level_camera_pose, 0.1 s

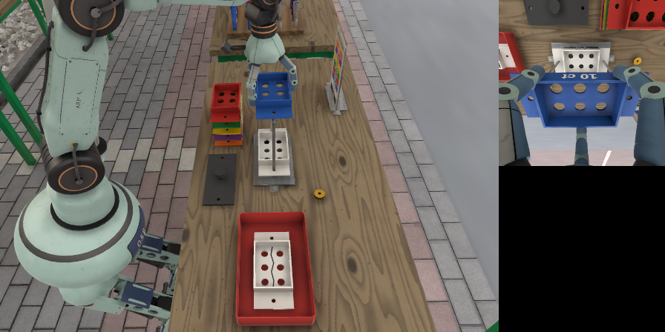R 13 554 789, 1 100 0, 52 0 86, 111, tips 0 -64 148, 52 26 148, -60 34 146. Base. Camera 823, -4 73 68, 100 5 0
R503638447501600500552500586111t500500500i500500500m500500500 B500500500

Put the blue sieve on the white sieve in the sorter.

R503639447501600500552500586096t500505500i488500500m519490502
